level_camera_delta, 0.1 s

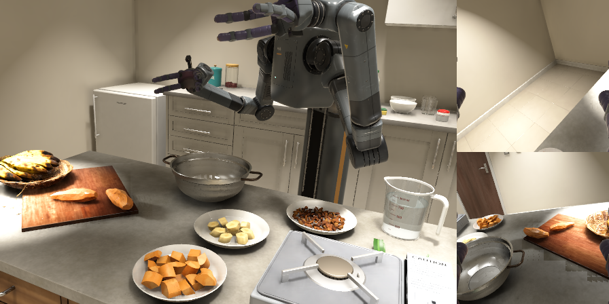R -186 197 1459, -31 7 -95, -94 15 32, 151, tips 22 -87 176, 22 87 176, -22 87 176, -22 -87 176. L 20 -40 863, -90 7 -44, -39 33 86, 151, tips 22 88 176, 22 -88 176, -22 -88 176, -22 88 176. Camera 516, 2 30 95, 100 -5 0

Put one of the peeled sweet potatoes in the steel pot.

Lt500499500i500501500m500501500r500499500
